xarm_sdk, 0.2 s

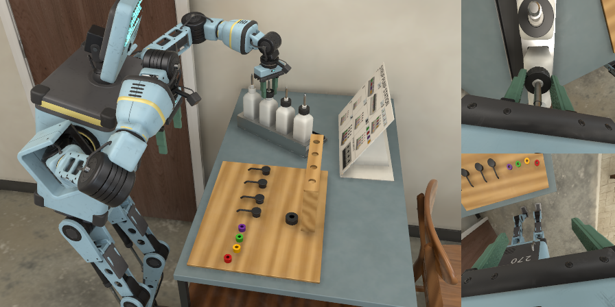R 318 -181 433, 0 0 -100, 0 -100 0, 110. L 470 491 195, 0 0 -100, -70 -71 0, 40. Base. Camera 741 -1183 1172, -20 77 -60, 97 23 -4
right.set_servo_cartesian([317.7, -181.4, 432.6, 179.9, 0.2, 0.0])
right.set_gripper_position(850)
left.set_servo_cartesian([469.7, 491.3, 195.5, 179.9, -0.1, -44.6])
left.set_gripper_position(309)
base.move(0.0, 0.0, 0.0)

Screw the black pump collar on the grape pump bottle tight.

right.set_servo_cartesian([317.8, -181.2, 432.7, 179.9, 0.2, 0.0])
left.set_servo_cartesian([469.8, 491.3, 195.5, 179.9, -0.1, -69.7])
left.set_gripper_position(242)
